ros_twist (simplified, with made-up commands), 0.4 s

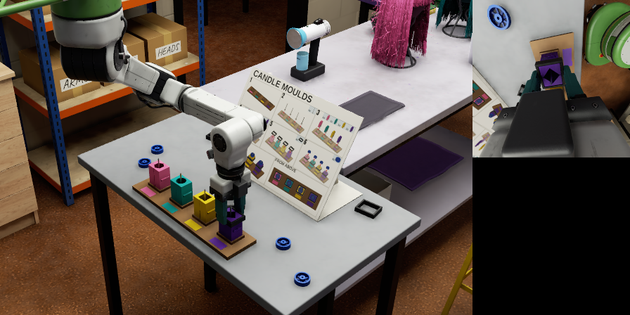R 566 -169 946, 0 0 -100, -100 0 0, 48. Base. Camera -291 -1131 1944, 57 62 -54, 74 -67 0

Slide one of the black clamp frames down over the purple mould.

twist: {linear: {x: 0.000, y: -0.001, z: -0.023}, angular: {x: 0.00, y: 0.00, z: 0.00}}
gripper: {position: 0.038}
cmd_vel: {linear: {x: 0.000, y: 0.000}, angular: {z: 0.000}}
